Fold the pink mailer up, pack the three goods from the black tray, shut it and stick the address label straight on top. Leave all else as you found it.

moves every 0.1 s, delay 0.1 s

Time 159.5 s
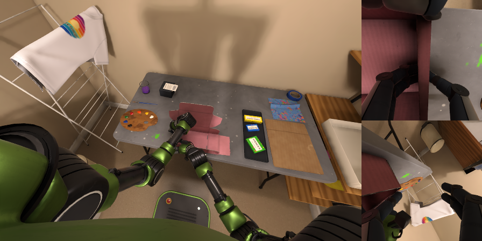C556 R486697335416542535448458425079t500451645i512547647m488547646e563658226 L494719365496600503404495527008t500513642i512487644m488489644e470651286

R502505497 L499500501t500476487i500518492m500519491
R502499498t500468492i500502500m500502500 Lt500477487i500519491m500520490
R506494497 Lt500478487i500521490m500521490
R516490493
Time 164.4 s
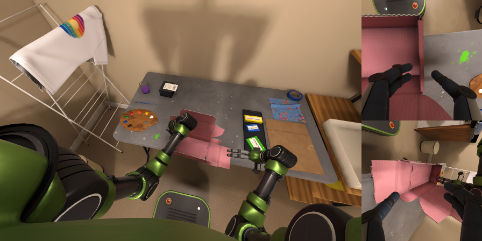C556 R576686314422555529440421488090t500445646i512552647m488552647e558658229 L494700353497600504408496540039t500528645i512473646m488473646e464655272

R498494497511505498500 L511488491497507484500
R498501512517506497500 L523499482496510475500
R499514537519505496500 L535507472494510469500
R499524560517502497500 L540516468494505468500
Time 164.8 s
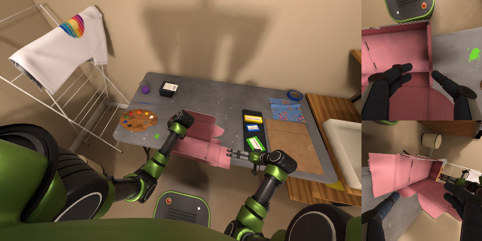C556 R576685315424553537438423483090t500446646i512552647m488552647e554658225 L498696350511599501411510545039t500528645i512473646m488472646e461656270

R498527571513499499500 L537523470495500467500
R493526566508497501500 L531530478496493467500
R484525554504496502500 L527533486498487468500
R471528537500495504500 L519532493498487475500
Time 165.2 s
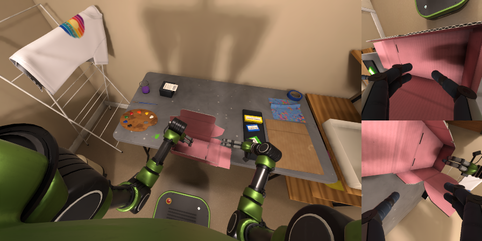C556 R575694339424547545437428470090t500446646i512552647m488552647e560658233 L513704340551586495424548544039t500528645i512473646m488472646e456657261

R457533522497493506500 L510530496499491485500
R459529511496494506500 L503523498
R473518504 L500517499
R490507501 L500513500
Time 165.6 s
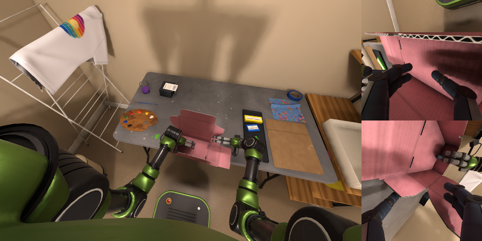C556 R564703346419544539444424468090t500446646i512552647m488552647e564657241 L517712339565576500430561536039t500528645i512473646m488472646e453658256

L500513500
L500512499
Lt500503501
Lt500506502
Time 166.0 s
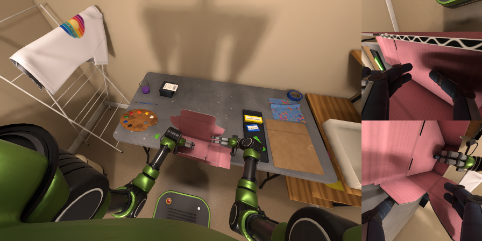C556 R561705347418543538445423468090t500446646i512552647m488552647e564657241 L517716340566575501430561537033t500523643i512473646m488472646e453658257

Lt500509503
Lt500511503
Lt500513504
Lt500514504
Ri500499500m500499500 Lt500516504
R501501500t500505500i500495500m500495500 L501508497t500517504
